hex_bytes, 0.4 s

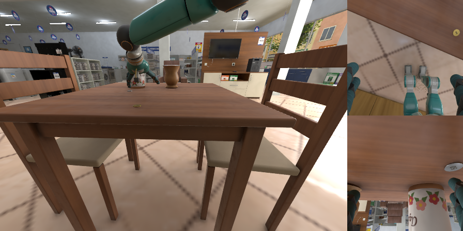R -156 65 610, -6 66 75, -99 5 -12, 126, tips 0 -75 146, 12 70 148, -12 74 147. L -266 -119 214, 0 100 0, 95 0 30, 126, tips 0 75 145, 12 -74 147, -12 -74 147. Camera 866, 0 37 93, 100 0 0

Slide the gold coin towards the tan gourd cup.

82F7F979186284186200080080080080080D8028008008007E77A67E6800800800000800800800800800800800800800
